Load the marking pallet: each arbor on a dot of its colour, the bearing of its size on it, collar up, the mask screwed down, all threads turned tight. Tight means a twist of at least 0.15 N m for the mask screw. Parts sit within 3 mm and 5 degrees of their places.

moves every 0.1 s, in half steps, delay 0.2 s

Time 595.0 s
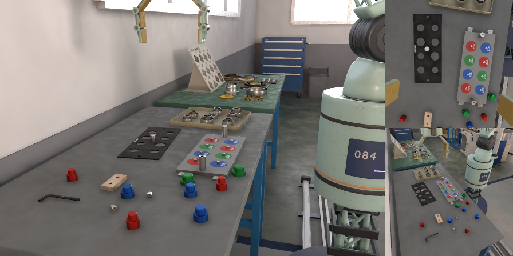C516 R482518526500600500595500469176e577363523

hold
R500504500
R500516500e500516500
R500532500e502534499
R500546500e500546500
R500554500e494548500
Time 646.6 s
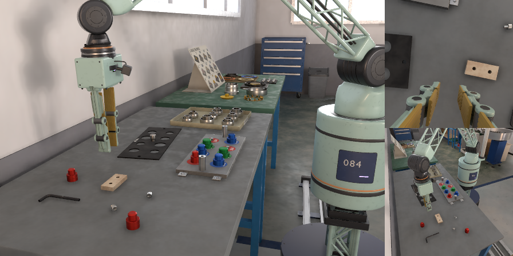C516 R435584489502600501478502402038e531440526

R416524451
R436524460
R457520474
R478514487
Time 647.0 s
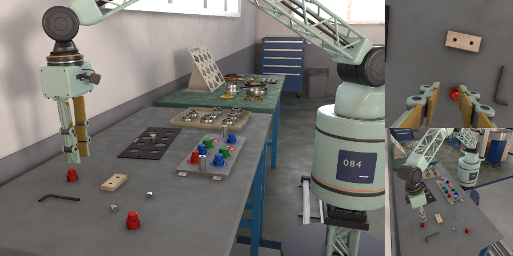C516 R417588479502600501478502403038e520461519

hold
R499500498
hold
R500502500
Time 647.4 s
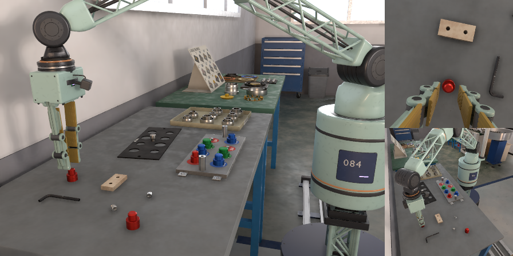C516 R413590476501600500478501402038e516468517

R503512500
R504524502
R504530502
R501526502
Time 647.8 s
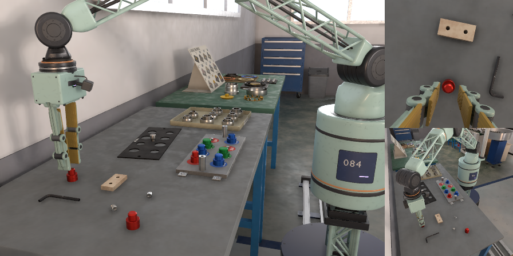C516 R413591476500600500478500402038e516467517

R500514500
R500506500
hold
hold
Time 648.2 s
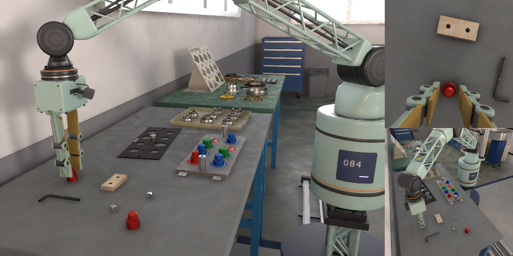C516 R413596477500600500478500402038e516469517

R500500500500500500462
hold
hold
hold
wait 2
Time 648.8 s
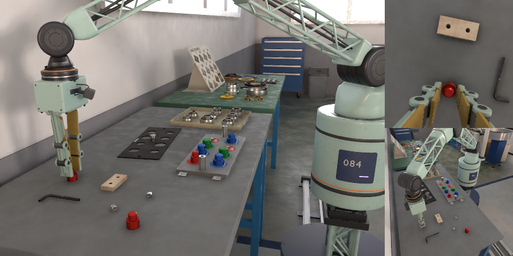C516 R413596477500600500478500402025e516469517

R501496502
R510478505
R522458510
R552448524
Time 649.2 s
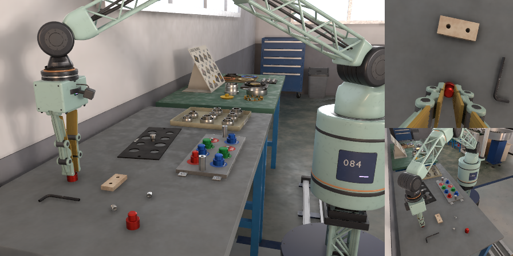C516 R413596477500600500478500402018e516468517

R581454539
R600462549
R603470549
R604480550
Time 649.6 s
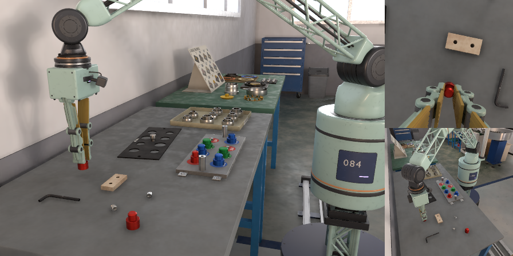C516 R423587481498600499478499402018e524453520

R604484550
R604486550
R604488550
R604492550
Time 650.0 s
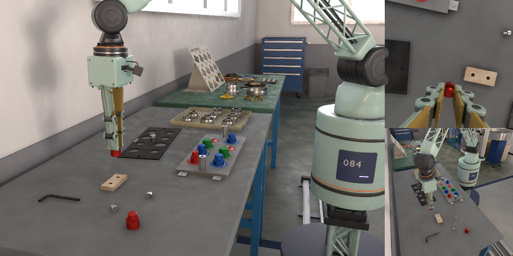C516 R445582491498600499478498402018e538432527

R605494552
R605496552
R605496552
R604500550
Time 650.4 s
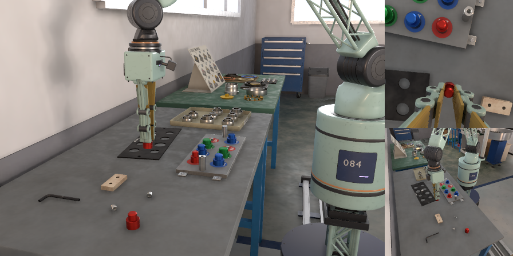C516 R467581502498600499478499402018e552418533

R604502550
R603504549
R604506550
R604510550
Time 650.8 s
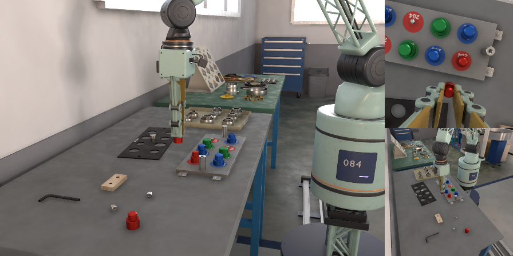C516 R489581512498600499478499402018e564407539

R603514549
R600518549
R592522545
R567528532
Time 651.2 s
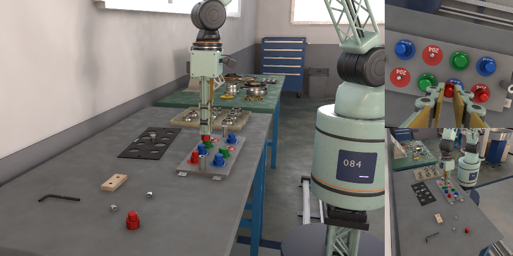C516 R511583522498600499478499402018e574400544

R541530520
R516520507
R504508502
hold
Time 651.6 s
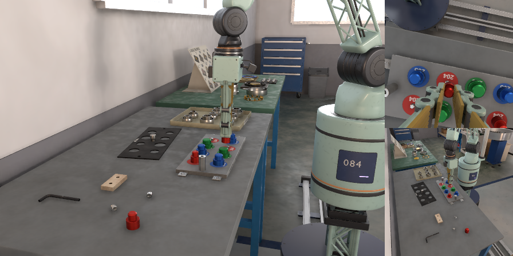C516 R525588529499600499478499402018e577398546

hold
R500506500
R501512502
R501518502
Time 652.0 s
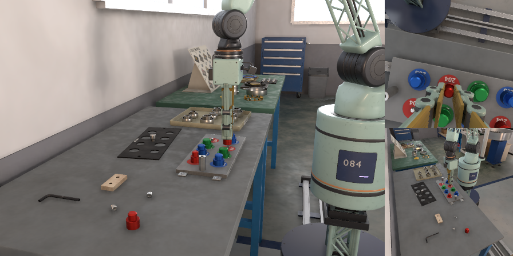C516 R526589530500600500478500402018e576399546

R500516500
R500512500
R500508500
hold
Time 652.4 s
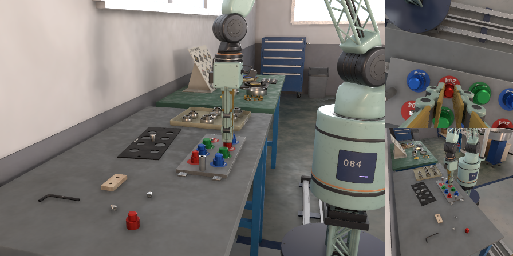C516 R526592530500600500478500402018e574400545

hold
hold
R500500500500500500520
hold
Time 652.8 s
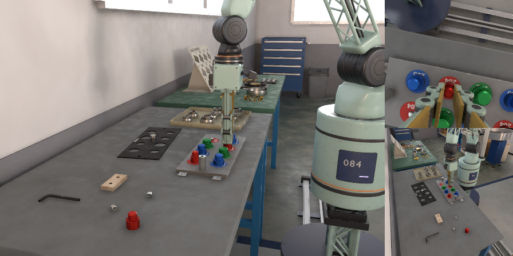C516 R526593530500600500478500402018e573401545

hold
hold
hold
hold
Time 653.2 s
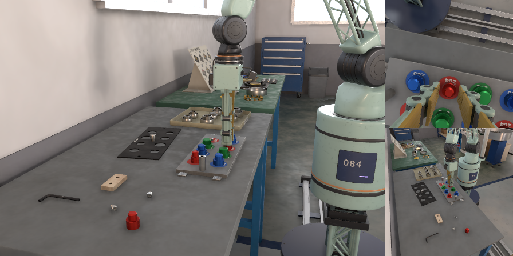C516 R526593530500600500478500402038e573401545

R499488498
R499466498
R492452481
R477452454
R461464428
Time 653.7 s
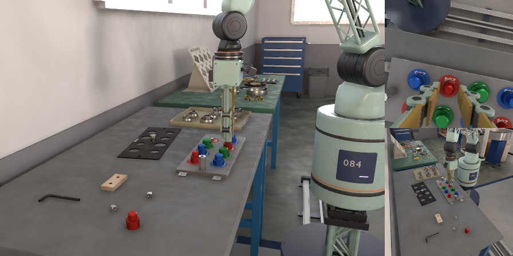C516 R526588529500600500478500403038e575399546

R451478410
R446492401
R445498397
R445500399
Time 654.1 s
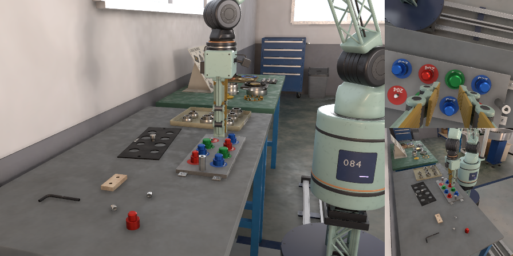C516 R518581514500600501478501403038e579398541

R445502399
R447504398
R447504398
R447506398
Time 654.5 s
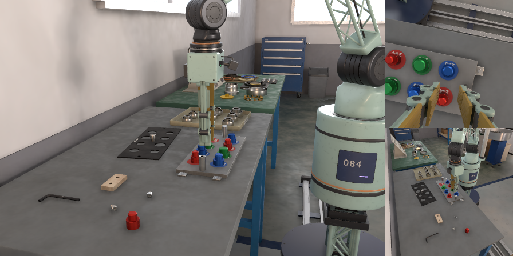C516 R506581494501600502478502403038e573405529

R445508399
R445508397
R444508398
R445508399
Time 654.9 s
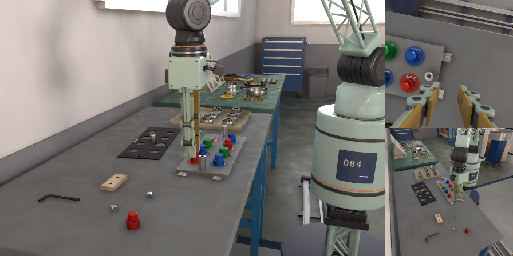C516 R495582473501600502478502403038e566413517

R445508399
R447510398
R447510398
R445512399
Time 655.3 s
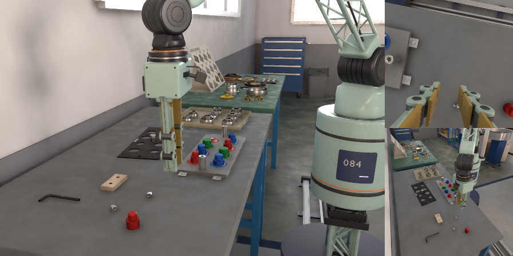C516 R484583452501600502478502403038e559423505

R444512398
R445516402
R449518404
R458522420
